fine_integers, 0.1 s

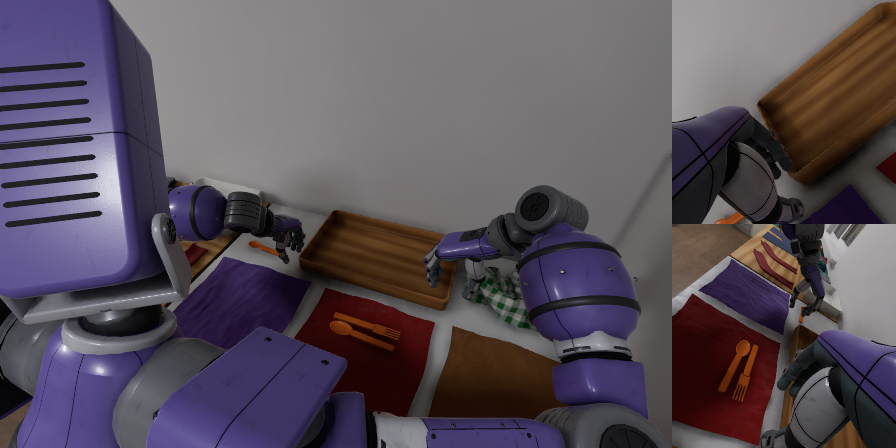R 475 -308 973, 0 0 -100, 17 99 0, 45, tips 15 17 124, 21 76 126, 4 77 125, -12 77 122. L 533 77 874, 3 0 -100, -100 9 -3, 30, tips 15 -24 125, 21 -69 125, 4 -69 126, -12 -70 121. Base. Camera -10 -309 1468, 71 34 -61, 41 -91 -3
47478,-30766,97324,-2691,-31267,-12,4524,1500,1667,12449,2099,7648,12563,404,7734,12538,-1238,7745,12178,53318,7676,87418,-21031,23029,-309,2984,1465,-2441,12474,2130,-6935,12532,399,-6914,12552,-1235,-7005,12126,0,0,0

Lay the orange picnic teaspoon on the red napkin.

47476,-30767,97333,-2690,-31266,2,4526,1504,1641,12452,2096,7656,12564,406,7742,12541,-1243,7782,12173,55122,11032,86818,-21133,22917,-324,2995,1477,-2418,12476,2126,-6950,12604,403,-6899,12548,-1233,-7011,12123,-5,-13,-1
